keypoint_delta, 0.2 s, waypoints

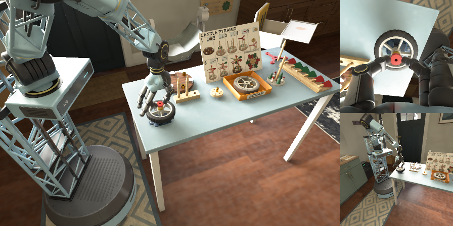R -69 675 761, 0 100 0, -88 0 -47, 27, tips 0 -27 175, 30 105 172, 0 23 177, -30 94 176. Base. Camera 803, -2 70 71, 100 3 0

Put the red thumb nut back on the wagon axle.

R500501501488499492514500506t500521492i500503498m500469486r500500500 B500500500
